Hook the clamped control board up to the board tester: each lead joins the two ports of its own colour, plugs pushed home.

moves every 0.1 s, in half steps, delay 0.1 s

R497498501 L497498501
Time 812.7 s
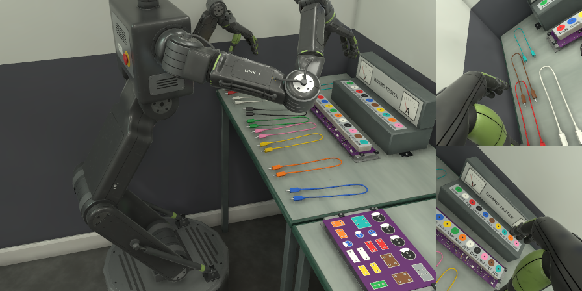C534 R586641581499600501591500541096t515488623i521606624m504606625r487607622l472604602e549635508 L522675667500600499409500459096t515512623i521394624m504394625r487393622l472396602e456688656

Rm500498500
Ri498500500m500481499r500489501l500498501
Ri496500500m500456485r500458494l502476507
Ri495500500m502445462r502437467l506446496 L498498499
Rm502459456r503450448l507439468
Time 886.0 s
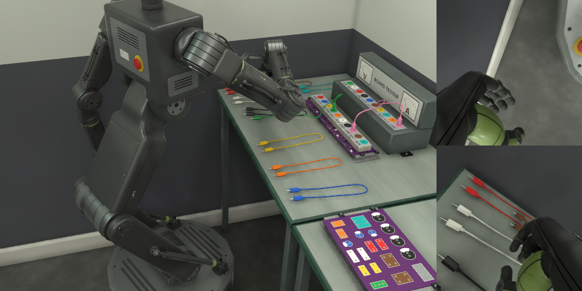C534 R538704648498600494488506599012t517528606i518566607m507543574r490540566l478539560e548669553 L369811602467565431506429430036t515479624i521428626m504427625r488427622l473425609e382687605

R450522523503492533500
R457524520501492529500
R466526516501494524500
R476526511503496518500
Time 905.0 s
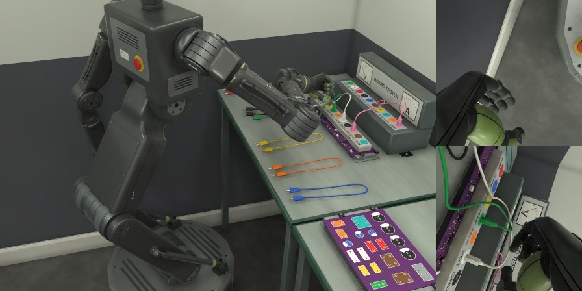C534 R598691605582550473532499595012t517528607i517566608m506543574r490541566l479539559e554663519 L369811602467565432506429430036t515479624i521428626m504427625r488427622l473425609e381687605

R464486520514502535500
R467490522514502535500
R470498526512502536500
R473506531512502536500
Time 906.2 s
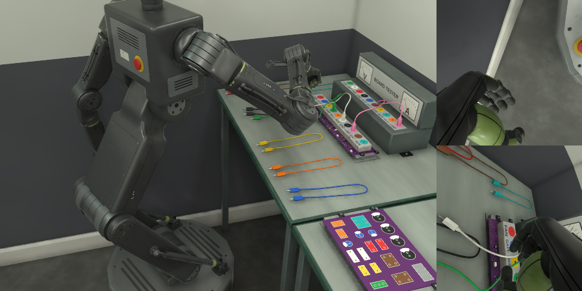C534 R578698625519598494536499593012t517528607i517566608m506543574r490541566l479539559e554666530 L369811602467565431506429430036t515479624i521428626m504427625r488427622l473425609e381687605

R484528525514502535500
R485528528514502535500
R486528526514502535500
R485530524513502532500
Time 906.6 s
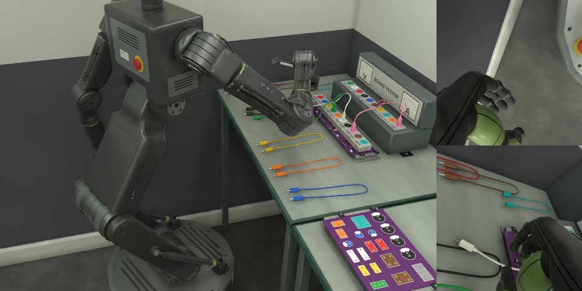C534 R574704631493600503538500593012t517528607i517566608m506543574r490541566l479539559e552669533 L369811602467565431506429430036t515479624i521428626m504427625r488427622l473425609e381687605

R487530520511500528500
R490528515508500524500
R495526511507502519500
R498520506505502510500
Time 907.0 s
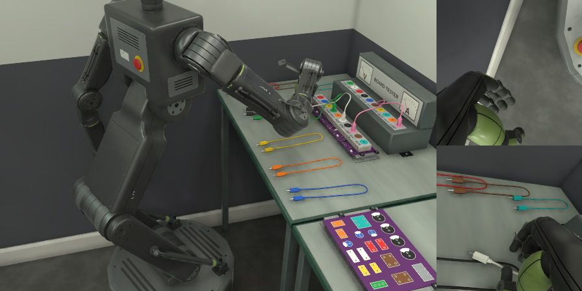C534 R571710635475596510538500592012t517528607i517566608m506543574r490541566l479539559e549672536 L369811602467565431506429430036t515479624i521428626m504427625r488427622l473425609e381687605

hold
hold
R497500501
R485508505496500491500
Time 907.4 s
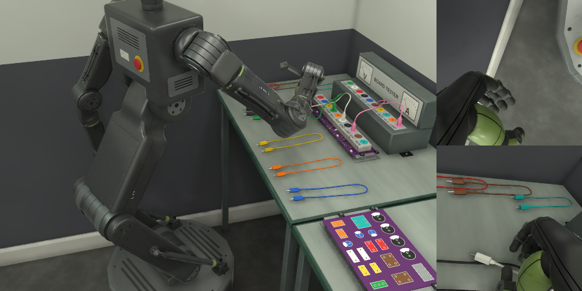C534 R571712635473596511539500592012t517528607i517566608m506543574r490541566l479539559e549672536 L369811602467565431506429430036t515479624i521428626m504427625r488427622l473425609e381687605

R475514510492500483500
R468518513491500480500
R471520512493500481500
R480522509
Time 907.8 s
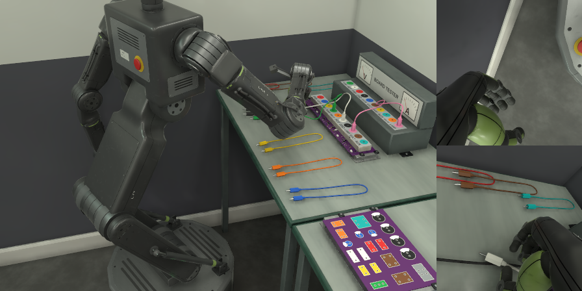C534 R565716637486599506539500592012t517528607i517566608m506543574r490541566l479539559e546675538 L369811602467565431506429430036t515479624i521428626m504427625r488427622l473425609e381687605

R490522505498500496500
R497520501
R498516499
hold
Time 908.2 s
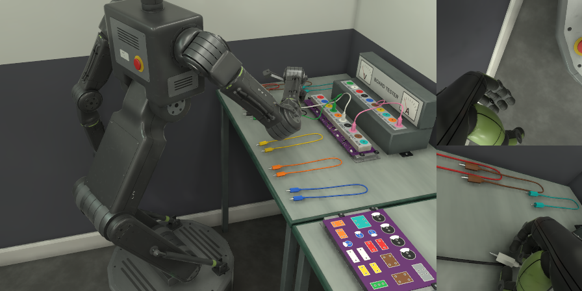C534 R564720638488599505539500592012t517528607i517566608m506543574r490541566l479539559e545676539 L369811602467565431506429430036t515479624i521428626m504427625r488427622l473425609e381687605

hold
hold
Rt501505500i501495500
hold
Ri500495500
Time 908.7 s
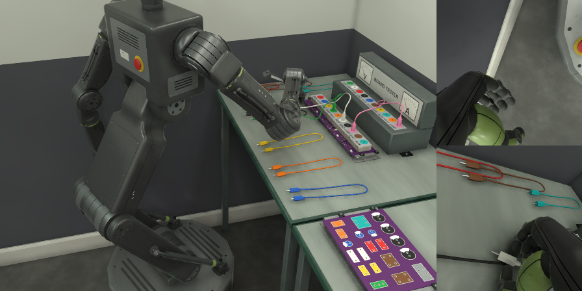C534 R564721638488599505539500592007t518531607i518563608m506543574r490541566l479539559e545676538 L369811602467565431506429430036t515479624i521428626m504427625r488427622l473425609e381687605

Ri500495500
Ri501495500
Rt500502500i501495500
Rt500502498i501497498
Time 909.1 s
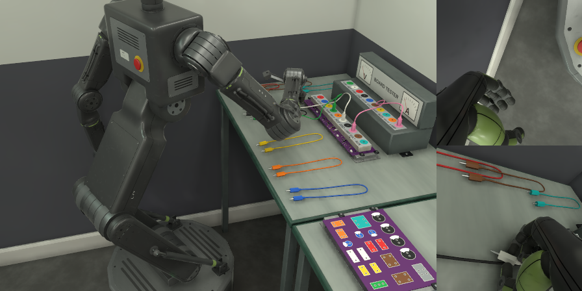C534 R564721638488599505539500592003t518532607i519559609m506543574r490541566l479539559e545676538 L369811602467565431506429430036t515479624i521428626m504427625r488427622l473425609e381687605

Rt501509494i502491494m500500498r500500498l500500498
Rt502516490i503485489m501500497r500500497
Rt502517490i502485490l501500497
Rt502518491i502484492m500500497r500500497
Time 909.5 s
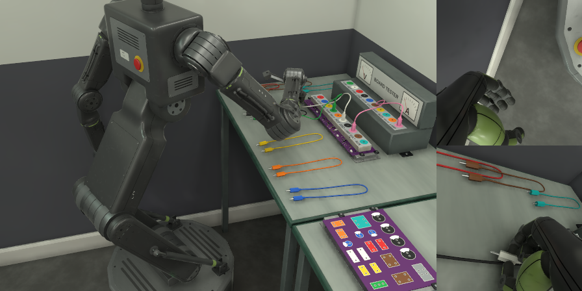C534 R564721638488599505539500592000t518535605i519556605m507543571r490541563l479539557e545676538 L369811602467565431506429430036t515479624i521428626m504427625r488427622l473425609e381687605

Ri502485493m500500497r500500497l501501498
Rt503518490m500500497l500500498
Rt504518489m500500497r500500497l500500498
hold
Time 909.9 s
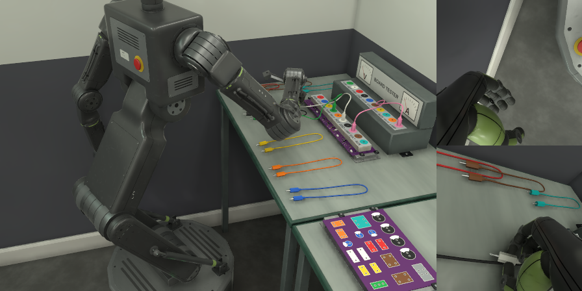C534 R564721638488599505539500592000t517535606i520555606m507543567r490540560l479539554e545676538 L369811602467565431506429430036t515479624i521428626m504427625r488427622l473425609e381687605

Rm500500497r500501497l500501498
hold
R502494501t503515490i501488493m500501498r499501498l500501498
R502482501t503514492i501489495m500501498r499501498
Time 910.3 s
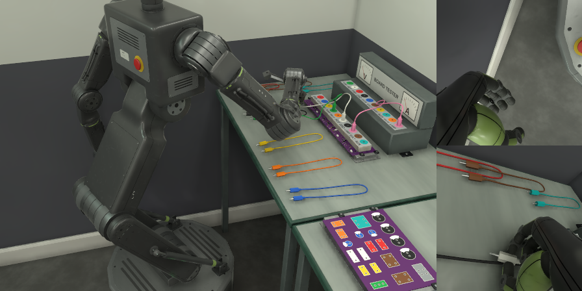C534 R564720638488599505539500592000t517535606i520555607m506543564r490541557l479540552e545676538 L369811602467565431506429430036t515479624i521428626m504427625r488427622l473425609e381687605

R504466500499500497500t503512492i500490495l500501499e514484500
R512450500496500491500t503512493i500491495m500501499r500501499
R522440502495500482500t503511494i501492496r500501499
R534436503490500475500
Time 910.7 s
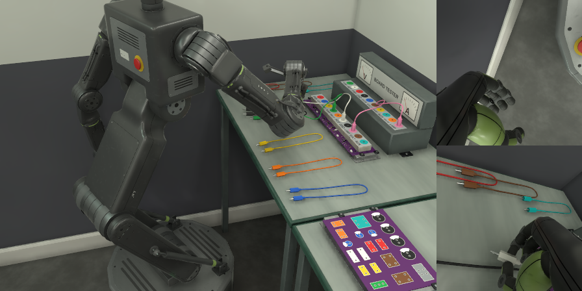C534 R567711638495600503539499592001t518534606i519556607m506545563r490542556l478541551e548672539 L369811602467565431506429430036t515479624i521428626m504427625r488427622l473425609e382687605

R540436504488498471500t502510494
R542442505487498468500i501493497
R544446505486498465500
R544444505486498465500
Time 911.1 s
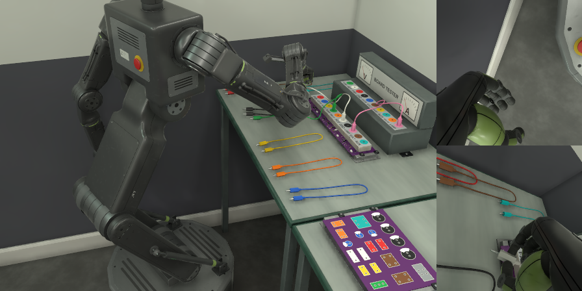C534 R577698639519598494537499593001t519534606i519556607m506545563r490543556l478541551e553665544 L369811602467565431506429430036t515479624i521428626m504427625r488427622l473425609e382687605

R544446505486498465500
R544446505486498465500
R544446505488496466500
R546448503488496466500
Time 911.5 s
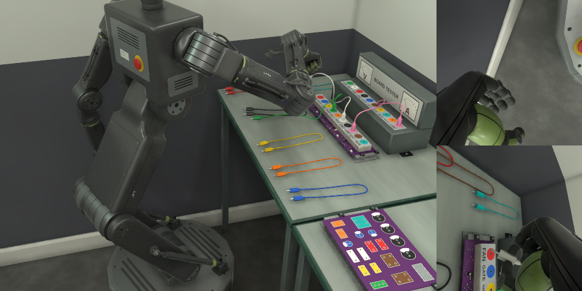C534 R587686639543589485535499594001t519534606i519556607m506545563r490543556l478541551e556659549 L369811602467565431506429430036t515479624i521428626m504427625r488427622l473425609e382687605

R550456503486498465500
R556470502486498465500
R562482504486498465500
R564492503488498466500
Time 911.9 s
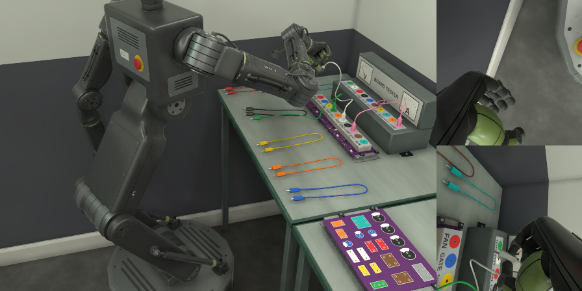C534 R600679640565573478533499594001t519534606i519556607m506545563r490543556l478541551e558654552 L369811602467565431506429430036t515479624i521428626m504427625r488427622l473425609e382687605

R567498502488498466500
R569500503486498465500
R568502505486496465500
R569504503488496466500
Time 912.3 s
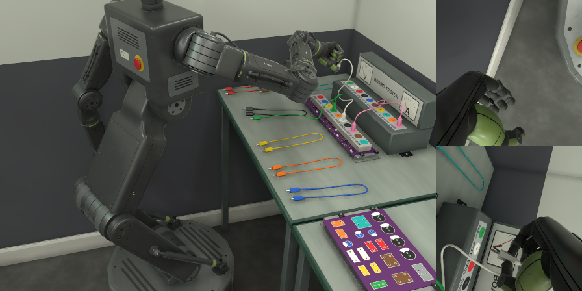C534 R616678641581552473532500595001t519534606i519556607m506545563r490543556l478541551e558652556 L369811602467565431506429430036t515479624i521428626m504427625r488427622l473425609e382687605

R563512505490498470500e496494521
R557526508492498479500
R545532507495498485500
R532530506498498492500
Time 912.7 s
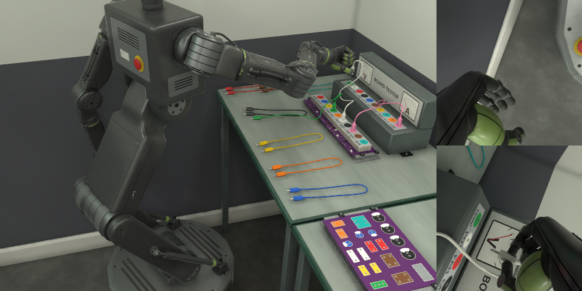C534 R629682642589536471531501595001t519534606i519556607m506545563r490543556l478541551e556652561 L369811602467565431506429430036t515479624i521428626m504427625r488427622l473425609e381687605

R518522505
hold
hold
hold
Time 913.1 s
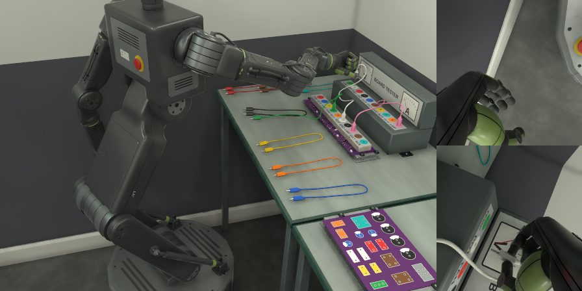C534 R631685643589534471530500595001t519534606i519556607m506545563r490543556l478541551e555652564 L369811602467565431506429430036t515479624i521428626m504427625r488427622l473425609e381687605

hold
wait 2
R499498497
hold
hold
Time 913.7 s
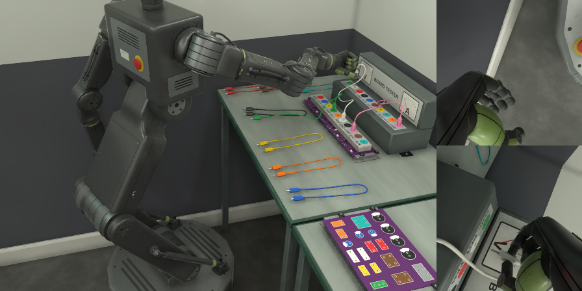C534 R631685643589535471530500595001t519534606i519556607m506545563r490543556l478541551e555653563 L369811602467565431506429430036t515479624i521428626m504427625r488427622l473425609e381687605

hold
R500500500498500499500t501514491i503488493
R501504498t501518489i503485491
R501508498498500499500t501519488i503483490
R501510498498500499500
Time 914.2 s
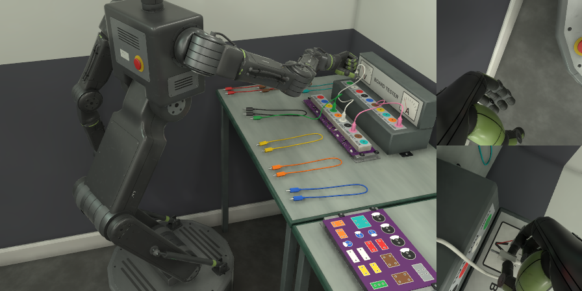C534 R632686643590534471530501595000t518535605i519556607m506545563r490543556l478541551e554653564 L369811602467565431506429430036t515479624i521428626m504427625r488427622l473425609e381687605

R500510500498500499500t502519489
R501508498498500499500
R501508498498500499500
R501508498498500499500
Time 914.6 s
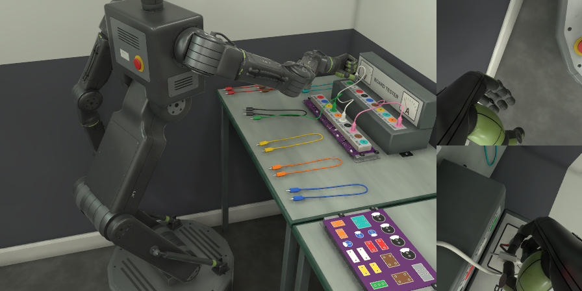C534 R632688643590533470531502595000t517535606i520556607m506545563r490543556l478541551e554654565 L369811602467565431506429430036t515479624i521428626m504427625r488427622l473425609e381687605

R500508500
R500508500
R499508497
R499506497
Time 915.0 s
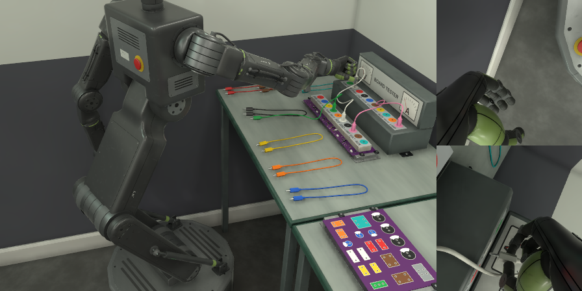C534 R632691643590532470530502595000t517535606i520556607m506545563r490543556l478541551e553654566 L369811602467565431506429430036t515479624i521428626m504427625r488427622l473425609e381687605

R501504498
R500504500
R498504499
R499506497
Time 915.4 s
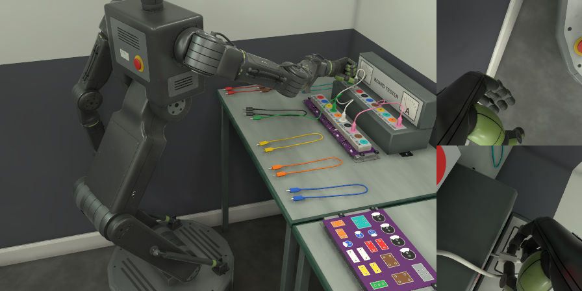C534 R632691643590532470530502595000t516535606i520556607m506545563r490543556l478541551e552655567 L369811602467565431506429430036t515479624i521428626m504427625r488427622l473425609e381687605

R499506497t505519489i502483490
R499508497
hold
hold
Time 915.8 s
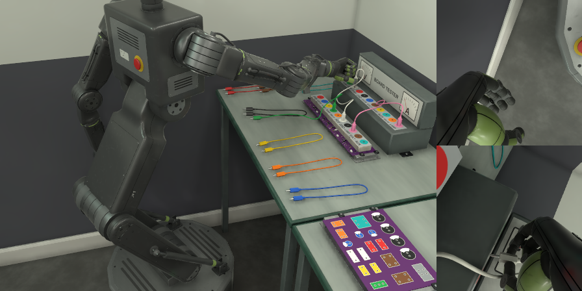C534 R632692643590532471530502595000t516536605i519556608m506545563r490543556l478541551e552655567 L368811602467565431506429430036t515479624i521428626m504427625r488427622l473425609e381687605

R502508497
R503508499
R503510499
R501512498t507519489
R500514496
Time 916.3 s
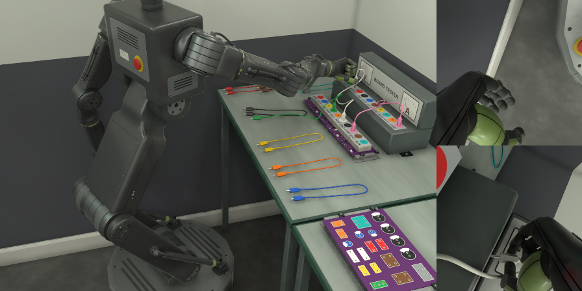C534 R632692643590532471530502595000t515536605i519556608m506545563r490543556l478541551e552655568 L368811602467565431506429430036t515479624i521428626m504427625r488427622l473425609e381687605

R500516496
hold
hold
hold
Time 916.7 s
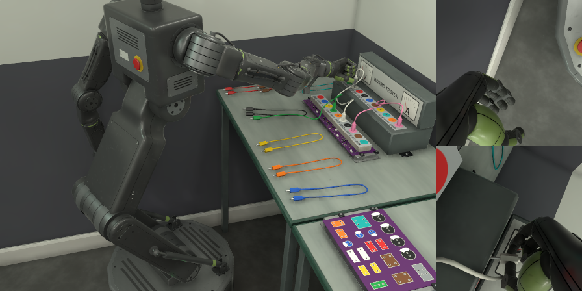C534 R632692644590532471530502595000t515536605i519556608m506545563r490543556l478541551e551655568 L368811602468565431506429430036t515479624i521428626m504427625r488427622l473425609e381687605

R502510494
R503502492t505518490i503482488
R503498488
R503492488
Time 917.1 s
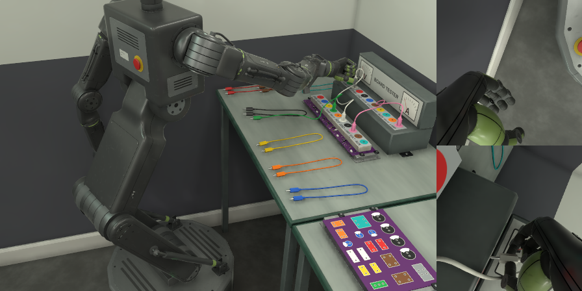C534 R632692643590532471530502595000t515536605i519556608m506545563r490543556l478541551e552655567 L368811602467565431506429430036t515479624i521428626m504427625r488427622l473425609e381687605

hold
hold
R498496499
hold
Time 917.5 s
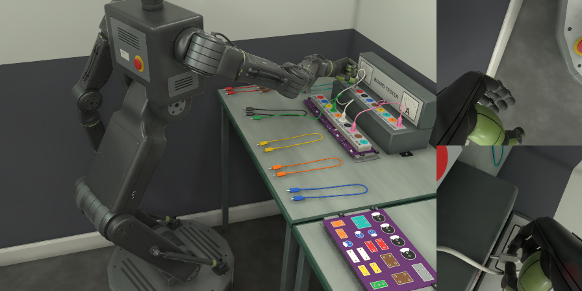C534 R632691642590532470530502595000t514536605i519556608m506545563r490543556l478541551e553655565 L369811602467565431506429430036t515479624i521428626m504427625r488427622l473425609e381687605

hold
R500498500509500496500
R500496500518500495500
R500496500523500493500t505517490i503483489
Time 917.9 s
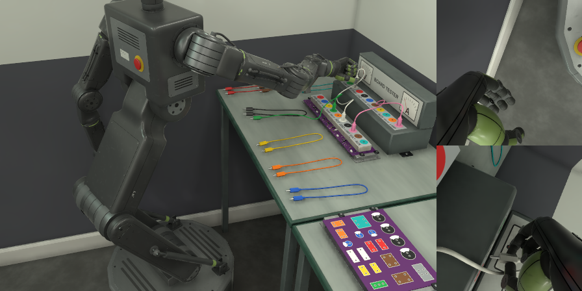C534 R632691642590532472531498595000t514536605i519556608m506545563r490543556l478541551e553656564 L369811602467565431506429430036t515479624i521428626m504427625r488427622l473425609e381687605

R501496503524500492500
R501496503521500492500
R499496502518500495500
hold
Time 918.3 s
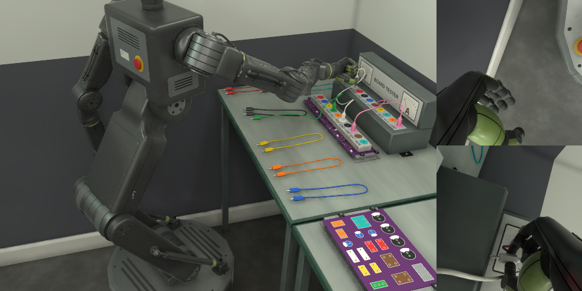C534 R632690643592532477530481593000t515536605i519556608m506545563r490543556l478541551e552658563 L369811602467565431506429430036t515479624i521428626m504427625r488427622l473425609e381687605

hold
R500498500
hold
R498498499501500498500
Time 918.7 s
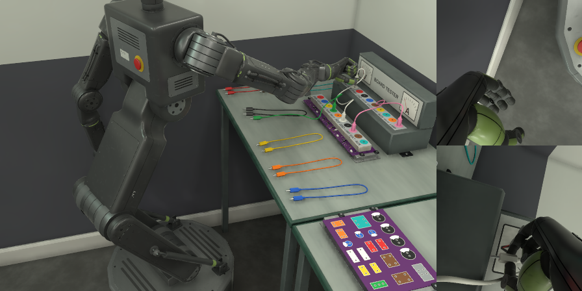C534 R632690643592532478530478593000t515536605i519556608m506545563r490543556l478541551e552658563 L369811602467565431506429430036t515479624i521428626m504427625r488427622l473425609e381687605

R498500496506500494500t505518489i503482488
R498504496513500491500
R499506497
R498506499502500497500
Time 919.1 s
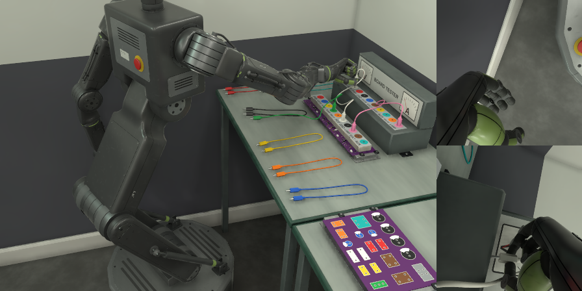C534 R632691643593529479529472591000t515536605i519556608m506545563r490543556l478541551e551660563 L369811602467565431506429430036t515479624i521428626m504427625r488427622l473425609e381687605

R498506499
R498506499
R501504498
R501504498
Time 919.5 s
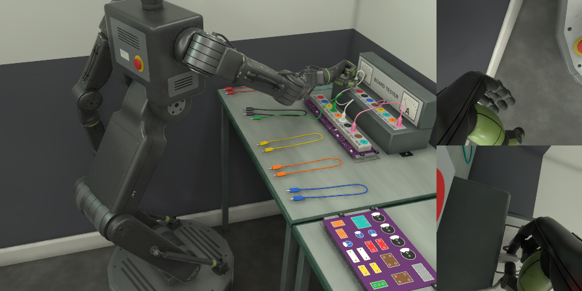C534 R632692643594528479529471591000t515536605i519556608m506545563r490543556l478541551e550660564 L369811602467565431506429430036t515479624i521428626m504427625r488427622l473425609e381687605

R501504498
R501506498
hold
hold
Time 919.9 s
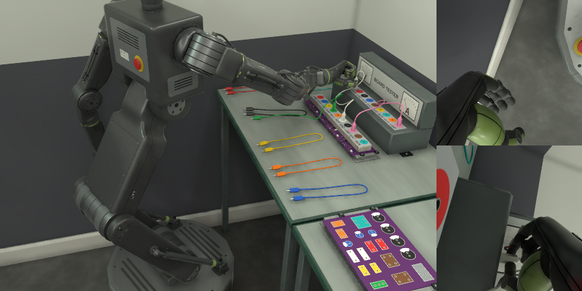C534 R632693643594528479529471591000t515536605i519556608m506545563r490543556l478541551e550660564 L369811602467565431506429430036t515479624i521428626m504427625r488427622l473425609e381687605

hold
R498506499505500503500t506523485i504478483
R498512499510500504500t507524484i505477482
R499516497
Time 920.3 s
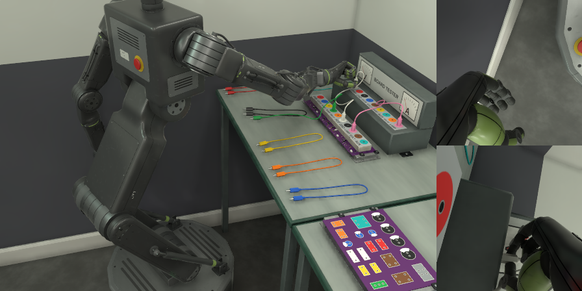C534 R632693643593530480529470591000t514536605i519556607m506545563r490543556l478541551e550661564 L369811602467565431506429430036t515479624i521428626m504427625r488427622l473425609e381687605

R498520496504500500500t507524484
R497522498
R498526496503500499500
R495528492
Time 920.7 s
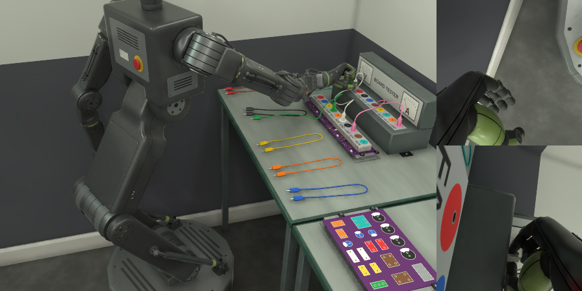C534 R632695643593530481529466590000t513537605i519556607m506545563r490543556l478541551e549661565 L368811602467565431506429430036t515479624i521428626m504427625r488427622l473425609e381687605

R494528491
hold
hold
Ri506475482
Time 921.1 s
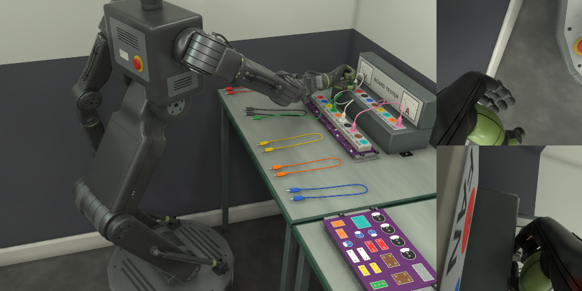C534 R632696643594530481529465589000t511538604i518557608m506545563r490543556l478541551e548662565 L368811602468565431506429430036t515479624i521428626m504427625r488427622l473425609e381687605

R495524492499498502500
hold
hold
R496518495496500502500t510523484i506474480
R498512496
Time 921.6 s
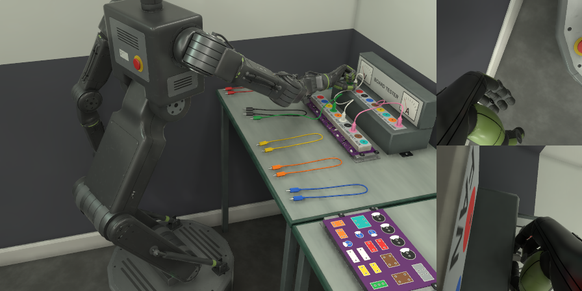C534 R632696643594530482528464589000t511539604i518557608m506545563r490543556l478541551e549662565 L368811602468565431506429430036t515479624i521428626m504427625r488427622l473425609e381687605

R499506497496500502500
R500500500494500501500
R500496500
R502492501497500501500
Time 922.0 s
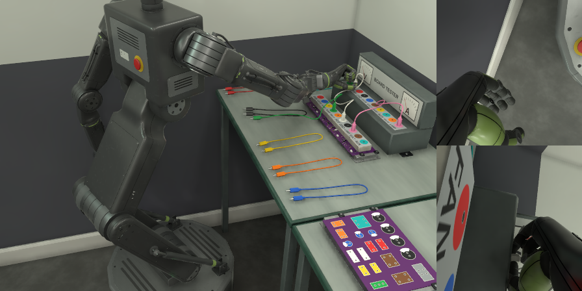C534 R632695643593531481529467590000t512538605i519556608m506545563r490543556l478541551e549662564 L369811602467565431506429430036t515479624i521428626m504427625r488427622l473425609e381687605

R502492501
hold
R500492500
hold
R498498499
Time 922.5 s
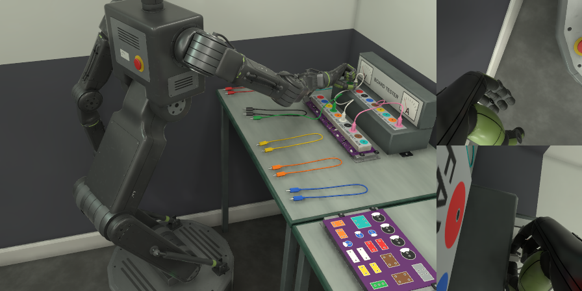C534 R632695643593531481529468590000t513537605i519556608m506545563r490543556l478541551e549661564 L369811602467565431506429430036t515479624i521428626m504427625r488427622l473425609e381687605

hold
hold
hold
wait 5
Rt508521487i505478484m500500501r500500501l500500501
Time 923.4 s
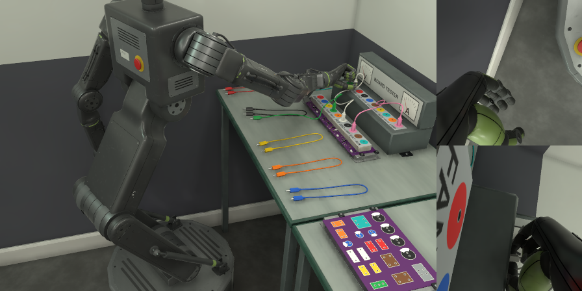C534 R632695643593531481529468590000t513537605i519556608m506545563r490543556l478541551e549661564 L369811602467565431506429430036t515479624i521428626m504427625r488427622l473425609e381687605

Rt506509495i502491493m500499505r500498503l501499503
Rt505495500i499505498m500501507r500498506l501497505
Rt504491502i498510499m500499509r500499508l500499504
Rt504490503i497511500m500499507r500499506l500499503
Rt503492502i498507501r500500504
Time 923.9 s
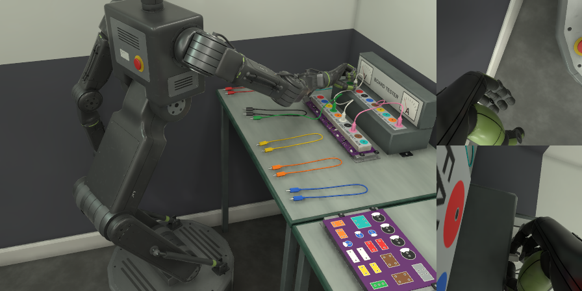C534 R632695643593531481529468590007t516531606i518563607m506544572r490540563l478539556e549661564 L369811602467565431506429430036t515479624i521428626m504427625r488427622l473425609e381687605

Rt503494500i499502500l500500502
Ri500499500
Rt503497500l501500502
hold
Rt503498501
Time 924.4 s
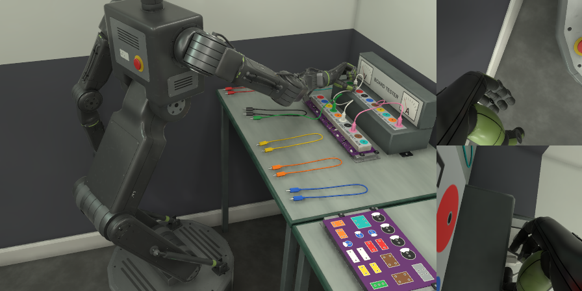C534 R632694643593531481529468590014t517526606i517566608m506543574r490540566l479539559e549661564 L369811602467565431506429430036t515479624i521428626m504427625r488427622l473425609e381687605

Rl500500501
R498494496t504499501
R492480497
R483462501500500500500
R475446503t500501499
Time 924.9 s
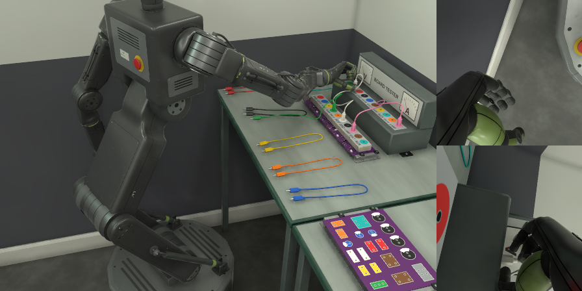C534 R631692643593531481529468590014t520526607i517566608m506543574r490540566l479539560e551661561 L369811602467565431506429430036t515479624i521428626m504427625r488427622l473425609e381687605

R458444492500498507500t498502499
R435452475499494516500t497502499
R419466460497490524500e525496419
R411476453496488528500t499501500e524492418
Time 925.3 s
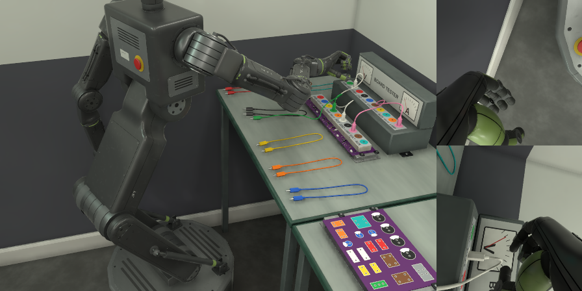C534 R619682641591539484528471592013t518527606i517566608m506543574r490540566l479539560e556661548 L369811602467565431506429430036t515479624i521428626m504427625r488427622l473425609e381687605

R409484449494486532500e518490424
R409488449496486533500e513490430
R411486450496486533500
R410490448495486535500
